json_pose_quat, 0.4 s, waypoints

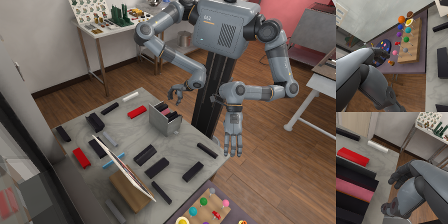R 322 -108 115, 20 -8 -98, -35 -94 0, 46, tips 17 16 124, 26 78 125, 6 78 124, -13 40 66. L 512 270 203, -2 16 -99, -92 -40 -4, 96, tips 17 28 115, 31 -121 114, 6 -122 115, -20 -122 112. Base. Camera 1104 291 854, -63 -35 -69, -53 84 6
{"right": {"position": [0.322, -0.108, 0.115], "rotation": [0.019, 0.978, -0.179, 0.108], "gripper": 0.046, "thumb": [0.017, 0.016, 0.124], "index": [0.026, 0.078, 0.125], "middle": [0.006, 0.078, 0.124], "ring": [-0.013, 0.040, 0.066]}, "left": {"position": [0.512, 0.270, 0.203], "rotation": [0.060, -0.835, 0.544, 0.054], "gripper": 0.096, "thumb": [0.017, 0.028, 0.115], "index": [0.031, -0.121, 0.114], "middle": [0.006, -0.122, 0.115], "ring": [-0.020, -0.122, 0.112]}, "base": [0.000, 0.000, 0.000]}

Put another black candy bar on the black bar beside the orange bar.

{"right": {"position": [0.335, -0.114, 0.127], "rotation": [0.035, 0.918, -0.383, 0.091], "gripper": 0.071, "thumb": [0.017, 0.004, 0.124], "index": [0.028, 0.090, 0.124], "middle": [0.006, 0.091, 0.124], "ring": [-0.013, 0.040, 0.067]}, "left": {"position": [0.512, 0.269, 0.203], "thumb": [0.017, 0.029, 0.115], "ring": [-0.019, -0.123, 0.111]}}
